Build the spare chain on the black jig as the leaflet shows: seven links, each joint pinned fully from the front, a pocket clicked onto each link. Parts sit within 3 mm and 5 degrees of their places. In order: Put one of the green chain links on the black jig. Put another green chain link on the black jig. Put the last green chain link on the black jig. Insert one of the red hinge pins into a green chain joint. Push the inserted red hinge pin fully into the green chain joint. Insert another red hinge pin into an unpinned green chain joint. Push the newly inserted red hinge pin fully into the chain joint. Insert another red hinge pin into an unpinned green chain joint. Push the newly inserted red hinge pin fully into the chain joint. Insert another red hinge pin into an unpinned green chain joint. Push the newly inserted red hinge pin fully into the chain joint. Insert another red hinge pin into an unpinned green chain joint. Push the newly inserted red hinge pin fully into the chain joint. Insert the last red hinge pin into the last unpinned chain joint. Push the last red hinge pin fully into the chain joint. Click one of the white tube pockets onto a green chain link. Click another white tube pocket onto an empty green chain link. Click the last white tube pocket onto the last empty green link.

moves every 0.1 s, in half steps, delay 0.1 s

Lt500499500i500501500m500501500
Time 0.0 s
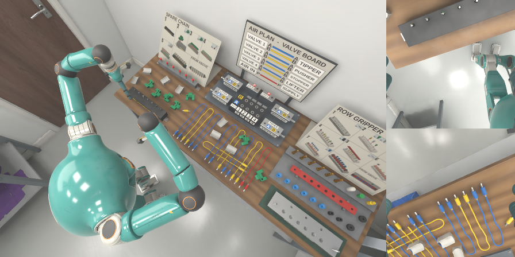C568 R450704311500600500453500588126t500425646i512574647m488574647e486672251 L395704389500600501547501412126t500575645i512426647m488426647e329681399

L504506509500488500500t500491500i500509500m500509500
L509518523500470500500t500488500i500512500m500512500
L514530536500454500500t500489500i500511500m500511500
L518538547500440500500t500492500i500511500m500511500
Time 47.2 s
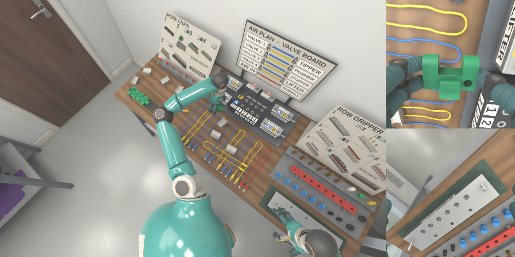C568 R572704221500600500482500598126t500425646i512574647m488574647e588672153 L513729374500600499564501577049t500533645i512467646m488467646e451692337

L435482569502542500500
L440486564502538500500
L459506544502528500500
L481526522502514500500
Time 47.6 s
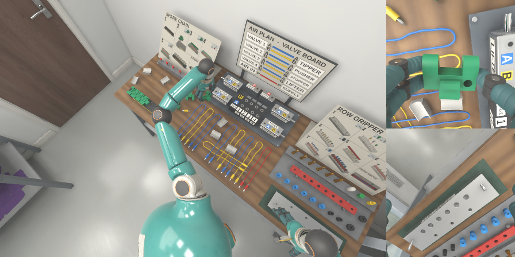C568 R572704221500600500482500598126t500425646i512574647m488574647e588672153 L500726388500600499584501554049t500533645i512467646m488467646e450692337

L494522509
hold
L500500498
L500500498
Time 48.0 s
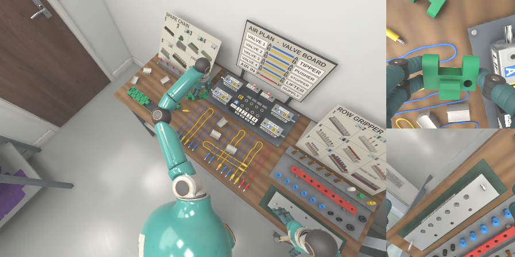C568 R572704221500600500482500598126t500425646i512574647m488574647e588672153 L498730390500600500586501551049t500533645i512467646m488467646e450692337

B500500501
L500500500500502500500 B497501509
B493503525
L498500502500500500500 B488504541
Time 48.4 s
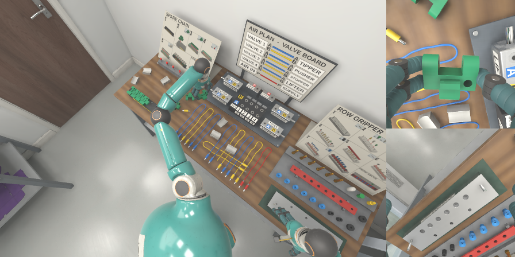C568 R572704223500600500480500598126t500425646i512574647m488574647e588672157 L494730390499600500585501552049t500533645i512467646m488467646e443692336

B484505554
B481506562
B480507565
B481506562
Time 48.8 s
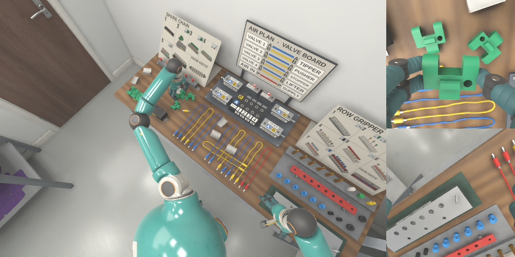C568 R561704236500600500466500594126t500425646i512574647m488574647e587672172 L460730391499600500577501564049t500533645i512467646m488467646e420692331

B484505555
B488504542
B493503526
B497501510
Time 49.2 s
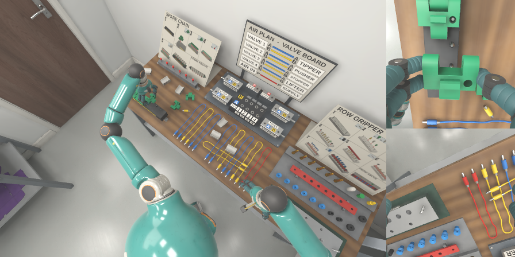C568 R545704250500600500450500587126t500425646i512574647m488574647e582672193 L418730385500600500564500577049t500533645i512467646m488467646e389692318

hold
hold
hold
L498500500
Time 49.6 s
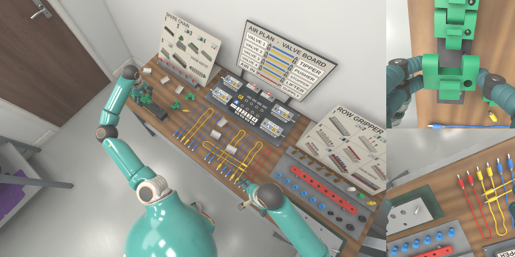C568 R544704251500600500450500586126t500425646i512574647m488574647e582672193 L417730384499600500563500577049t500533645i512467646m488467646e389692318

hold
hold
L500502500
L499518504
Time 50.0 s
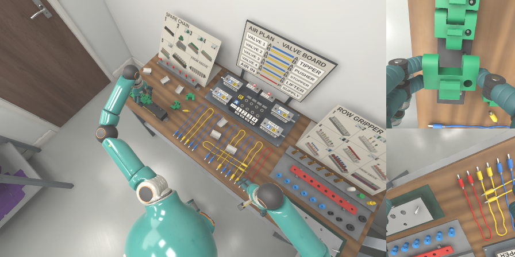C568 R544704251500600500449500586126t500425646i512574647m488574647e582672193 L416730384499600500563501577049t500533645i512467646m488467646e389692318

L500536508
L500540508
L501532506
L500518502
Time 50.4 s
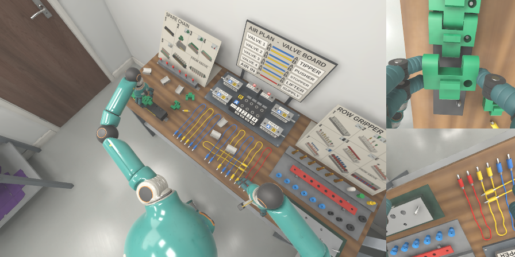C568 R544704251500600500449500586126t500425646i512574647m488574647e582672193 L416738386499600500563501577049t500533645i512467646m488467646e389694318

hold
L500500500
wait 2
L500506500498502498500
L498512500497504495500
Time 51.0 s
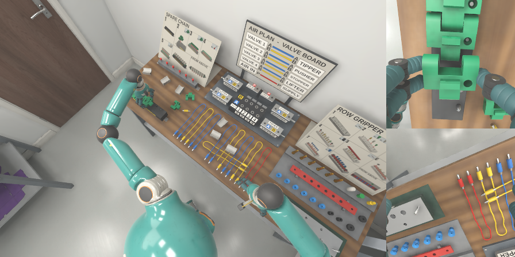C568 R544704251500600500449500586126t500425646i512574647m488574647e582672193 L416739386500600499564501577049t500533645i512467646m488467646e389695318

L498512502
L500508500
L502508500
L500512500
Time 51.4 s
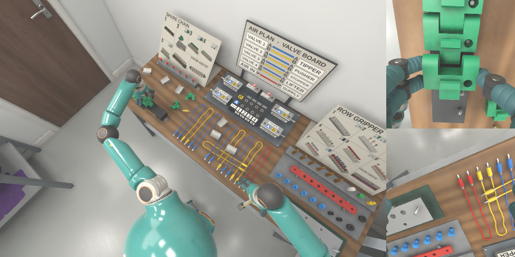C568 R544704251500600500449500586126t500425646i512574647m488574647e582672193 L416741386501600499565500576049t500533645i512467646m488467646e389696318

L500516500
L498522500
L498528502
L498528502
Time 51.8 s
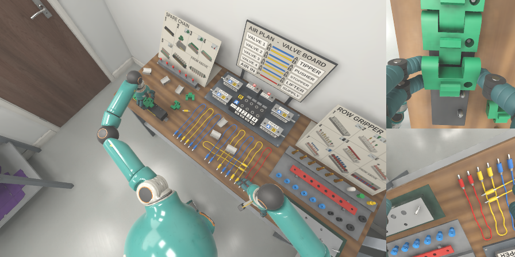C568 R544704251500600500449500586126t500425646i512574647m488574647e582672193 L417744386501600499565500576049t500533645i512467646m488467646e388696318

hold
hold
hold
L496498501
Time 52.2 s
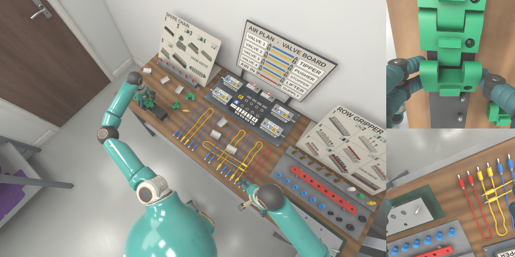C568 R544704251500600500449500586126t500425646i512574647m488574647e582672193 L417744386501600499565500576049t500533645i512467646m488467646e388697318

L496482501
L496472501
L498470500
L500480500
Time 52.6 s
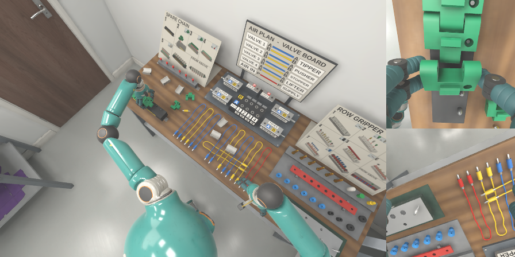C568 R544704251500600500449500586126t500425646i512574647m488574647e582672193 L416739386501600499565500576049t500533645i512466646m488466646e389695318

hold
hold
hold
L500500500494500492500
L498500502487500483500
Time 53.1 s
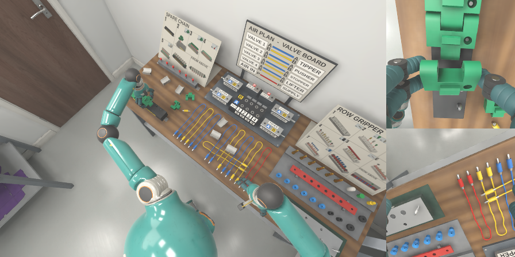C568 R544704251500600500449500586126t500425646i512574647m488574647e582672193 L416738386502600498565500576049t500533645i512466646m488466646e389695319

L495502503484500478500e515494514
L495502503481500473500e522486519
L497502503480500471500
L495504503480500471500e538494531
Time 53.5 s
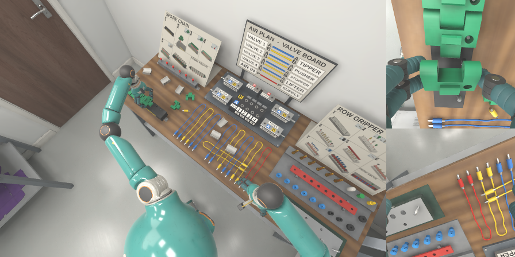C568 R544704251500600500449500586126t500425646i512574647m488574647e582672193 L416739386520597485565499576049t500533645i512466646m488466646e394694322

L495504503483500476500
L497504503489500483500
L500508502494500490500
L500512500
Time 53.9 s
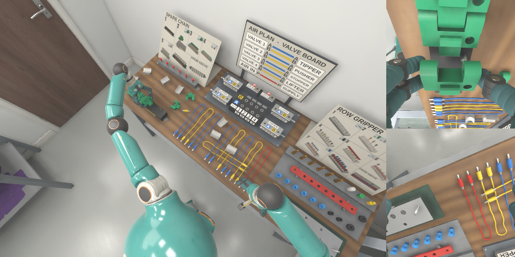C568 R544704251500600500449500586126t500425646i512574647m488574647e582672193 L415739387536590474564496577049t500533645i512466646m488466646e401694327

hold
hold
hold
L498504500
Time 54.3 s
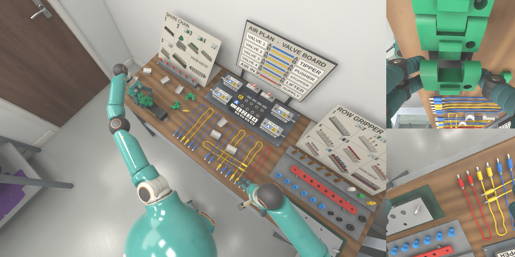C568 R544704251500600500449500586126t500425646i512574647m488574647e582672193 L415741386536589474564496577049t500533645i512466646m488466646e401695327

L498506498
L500506498
L500506500
L500506500498500498500
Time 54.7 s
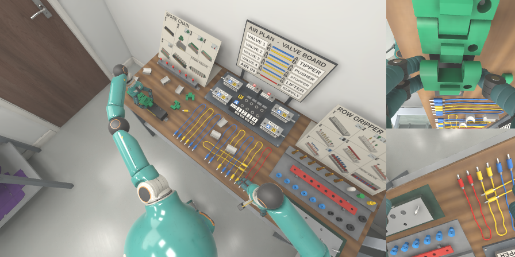C568 R544704251500600500449500586126t500425646i512574647m488574647e582672193 L415742386536589474564496577049t500533645i512466646m488466646e400695327

L500506500
L502504500500500500500
hold
hold
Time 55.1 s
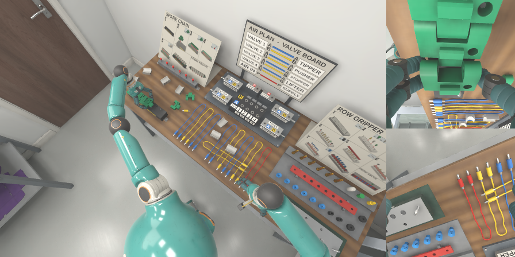C568 R544704251500600500449500586126t500425646i512574647m488574647e582672193 L415743386537589473564496577049t500533645i512466646m488466646e401696327

L498502500
L498506500502498500500
L500510500
L500512500
L500514500
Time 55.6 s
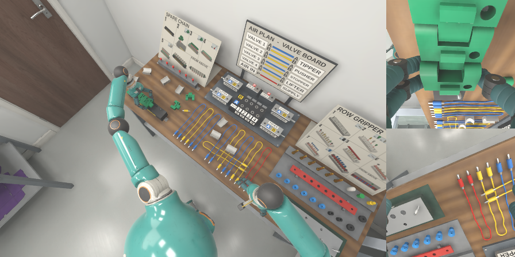C568 R544704251500600500449500586126t500425646i512574647m488574647e582672193 L415745386537589475563496577049t500533645i512466646m488466646e399697326

L500514500
L500508500
hold
hold
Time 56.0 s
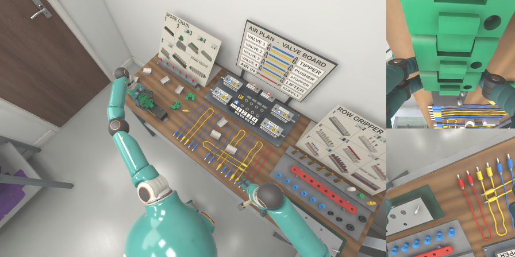C568 R544704251500600500449500586126t500425646i512574647m488574647e582672193 L415747386537589475563496577050t500534645i512466647m488466646e399698326

Lt500478494i500519496m500519496
L500500500t500492498i500507499m500507499
Lt500501500i500499500m500499500
Lt500502500i500498500m500498500
Lt500502500i500497500m500497500
L502496500t500503500i500496500m500496500
L504474501500500502500t500508500i500493500m500493500
L512454501501500504500i500495500m500495500
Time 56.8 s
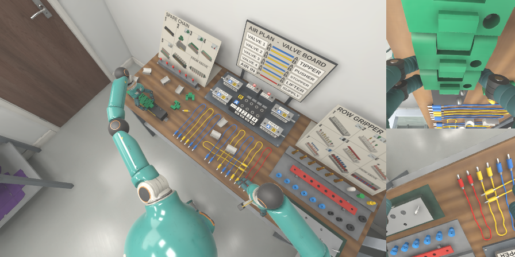C568 R544704251500600500449500586126t500425646i512574647m488574647e582672193 L416744386536590474563496577061t500539645i512461647m488461647e400696327

L543450501508498512500t500505500
L573456502514496522500t500501500
L590472502515496526500
L598488504517496526500
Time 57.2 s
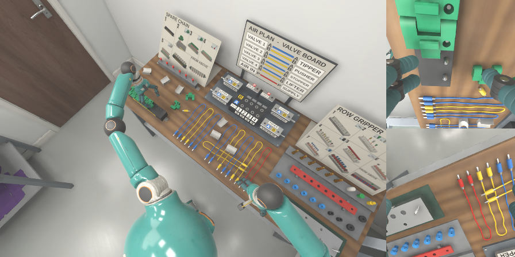C568 R544704251500600500449500586126t500425646i512574647m488574647e582672193 L429736387523596483562499578068t500543645i512458647m488458646e398690325

L599502506517496526500
L595514505517494524500
L584534502516494522500
L567552501513496517500
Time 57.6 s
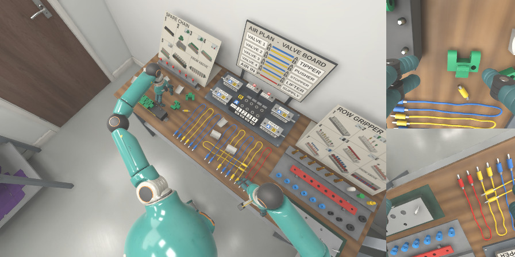C568 R544704251500600500449500586126t500425646i512574647m488574647e582672193 L450739388505600496559500581068t500543645i512458647m488458646e405685328

L541552501508498510500
L516542500503500505500
L504524499
L500508500
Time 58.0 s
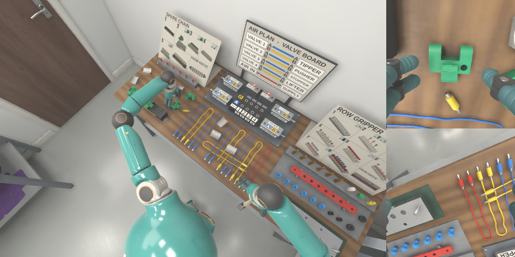C568 R544704251500600500449500586126t500425646i512574647m488574647e582672193 L455748389499600500558501581068t500543645i512458647m488458646e409684330

hold
hold
L500516500e500494498
L500532500500500498500e504494501
L500536500
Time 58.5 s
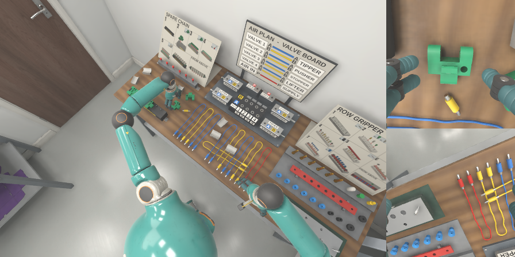C568 R544704251500600500449500586126t500425646i512574647m488574647e582672193 L455751389500600500558500581068t500543645i512458647m488458646e409683330

L498532498
L500518500
hold
hold
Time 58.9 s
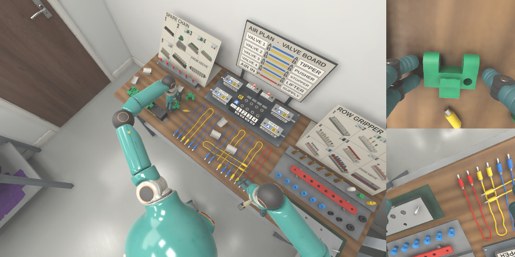C568 R544704251500600500449500586126t500425646i512574647m488574647e582672193 L455756389500600500559500581068t500543645i512458647m488458646e410683330

hold
Lt500495500i500505500m500505500
L500502500
Lt500495500i500505500m500505500
Lt500495500i500505500m500505500
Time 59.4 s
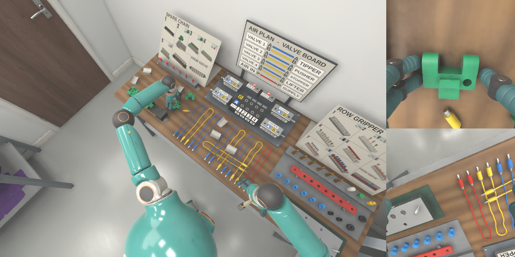C568 R544704251500600500449500586126t500425646i512574647m488574647e582672193 L455757389500600500559500581059t500539645i512462647m488463646e410683330

Lt500495500i500505500m500505500
Lt500495500i500505500m500505500
Lt500500501i500501500m500501500
Lt500489498i500508499m500508499
L498496500t500478494i500516496m500516496
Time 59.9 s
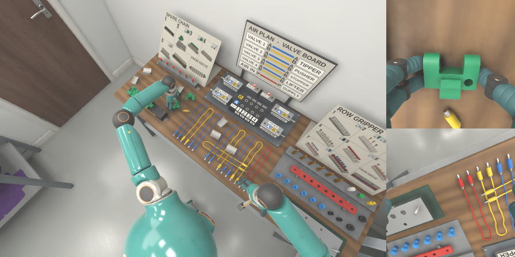C568 R544704251500600500449500586126t500425646i512574647m488574647e582672193 L455756389500600500559500581052t500535646i512466647m488466647e410683330

L496476499t500470490i500523494m500523494
L491452496500502500500
L467440491t500470490i500524494m500524494
L442438485500502500500
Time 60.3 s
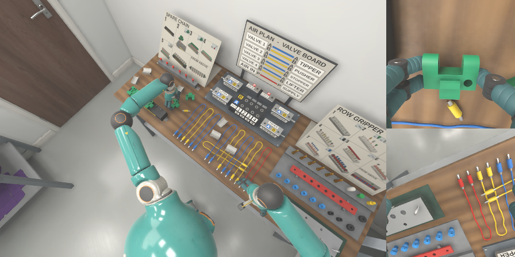C568 R544704251500600500449500586126t500425646i512574647m488574647e582672193 L453749388500600500559500581049t500533645i512467646m488467646e408684329

L425450479500504500500
L415466477500506500500
L413476476e445510461
L417482477500504502500
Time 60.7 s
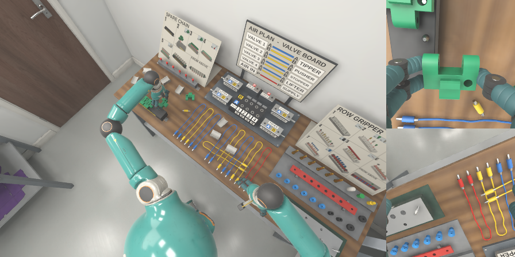C568 R544704251500600500449500586126t500425646i512574647m488574647e582672193 L434739383501600500562499579049t500533645i512467646m488467646e392689320

L436492482
L458504488498502500500
L479506495
L494504499
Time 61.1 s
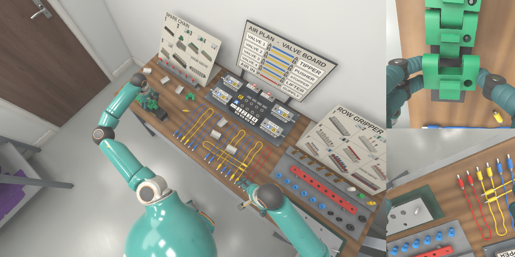C568 R544704251500600500449500586126t500425646i512574647m488574647e582672193 L423739380501600500563500578049t500533645i512467646m488467646e386691315

hold
hold
L500504502498502500500
L499508504498504500500
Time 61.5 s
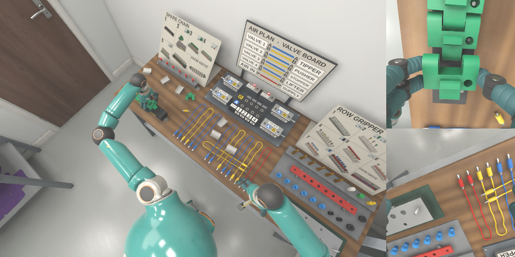C568 R544704251500600500449500586126t500425646i512574647m488574647e582672193 L423739380501600499564500577049t500533645i512467646m488467646e386691315

L502506502
hold
hold
hold
L498500500498500500500
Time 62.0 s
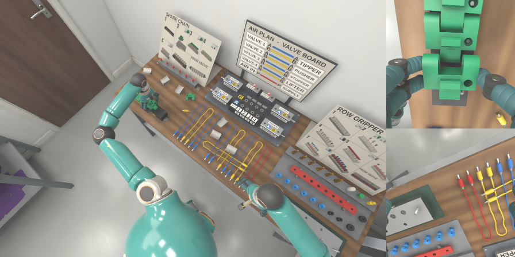C568 R544704251500600500449500586126t500425646i512574647m488574647e582672193 L423740380501600499564500576049t500533645i512467646m488467646e387691315

L498502500496502499500
L500504500
L500506500
L500508500
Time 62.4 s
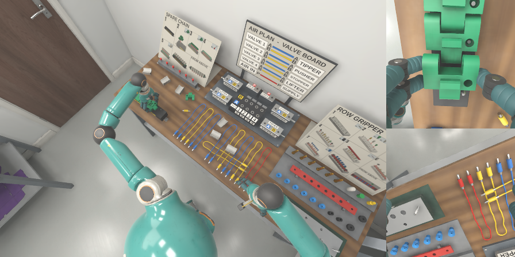C568 R544704251500600500449500586126t500425646i512574647m488574647e582672193 L423741380501600497565502576049t500533645i512467646m488467646e387691316

L500512500
L500514500
L500516500
L500516500
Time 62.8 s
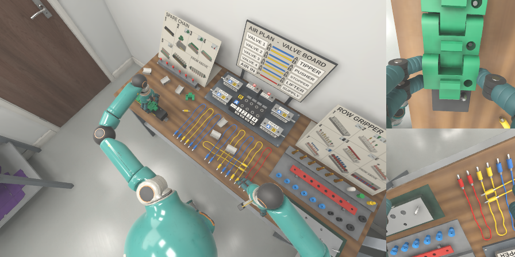C568 R544704251500600500449500586126t500425646i512574647m488574647e582672193 L423744380501600497565501576049t500533645i512467646m488467646e387692316

L500514500
L500508500
hold
hold
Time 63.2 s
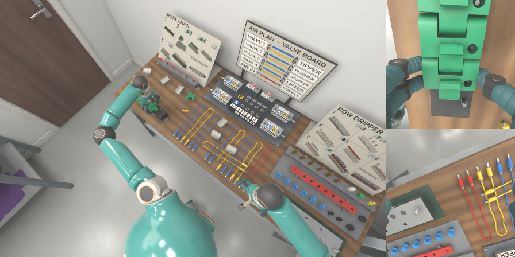C568 R544704251500600500449500586126t500425646i512574647m488574647e582672193 L423745380501600497565501576051t500534645i512466647m488466647e387692316

Lt500485497i500512498m500512498
L500500500t500501500i500501500m500501500
Lt500501500i500499500m500499500
Lt500502500i500498500m500497500
Lt500503500i500496500m500496500
L500496500500498500500t500507500i500492500m500493500
L505472503500492500500t500507500
L515452507500482500500i500496500
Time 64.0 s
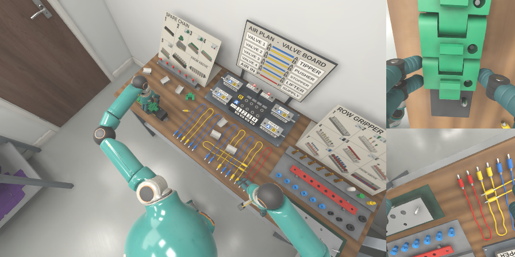C568 R544704251500600500449500586126t500425646i512574647m488574647e582672193 L423744380501600497564501577063t500540645i512460647m488460647e387691316

L536460514500458502500
L557480521499436504500
L566496525499426504500
L566504527502422502500
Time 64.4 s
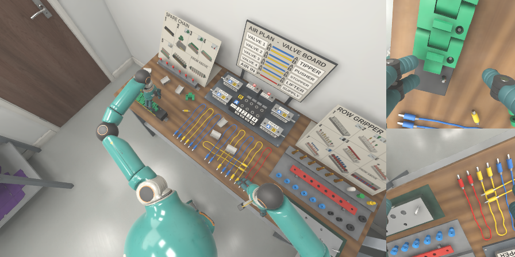C568 R544704251500600500449500586126t500425646i512574647m488574647e582672193 L433737384501600497532502595068t500543645i512458647m488458646e395688322

L566506527502422502500
L566506527500424502500
L566508527500424502500
L564508525502422502500
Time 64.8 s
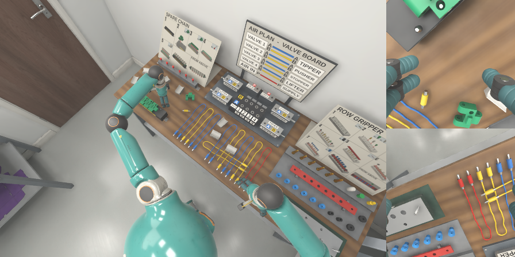C568 R544704251500600500449500586126t500425646i512574647m488574647e582672193 L447739390501600498474502596068t500543645i512458647m488458646e407684329

L564508525502422502500
L564506527502424500500
L564506527502424500500
L564508527500422502500
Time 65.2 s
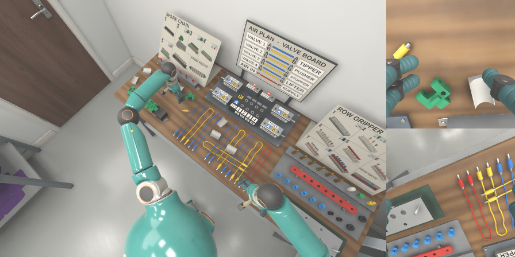C568 R544704251500600500449500586126t500425646i512574647m488574647e582672193 L462740395501600499424501565068t500544645i512458647m488458646e422679334

L564512527500424502500
L562518524502428500500
L545530518502448500500e567500505
L524536512502468500500e546502504
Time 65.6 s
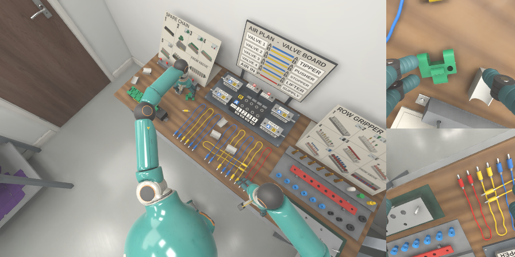C568 R544704251500600500449500586126t500425646i512574647m488574647e582672193 L476744401500600499401500516068t500544645i512458647m488458646e441678336

L509524506
L502508500500496500500
hold
hold
